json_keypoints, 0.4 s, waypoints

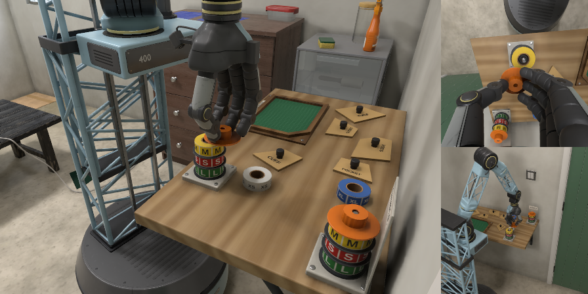R 495 -137 142, 0 0 -100, -9 100 0, 27, tips 0 -24 175, 30 19 177, 0 26 179, -30 19 177. Camera 834 -524 400, -57 64 -51, 75 66 0
{"arm": {"points": [494.6, -136.7, 262.0, 497.0, -160.2, 142.0, 492.7, -113.1, 142.0], "thumb": [0.0, -24.2, 175.4], "index": [30.3, 18.6, 176.8], "middle": [0.0, 26.5, 178.8], "ring": [-30.3, 18.6, 176.8]}}

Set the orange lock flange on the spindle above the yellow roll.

{"arm": {"points": [448.7, -123.2, 263.6, 449.3, -138.7, 143.5, 446.4, -106.4, 143.7], "thumb": [0.0, -21.0, 174.3], "index": [30.3, 19.6, 177.8], "middle": [0.0, 17.6, 176.5], "ring": [-30.3, 19.6, 177.8]}}
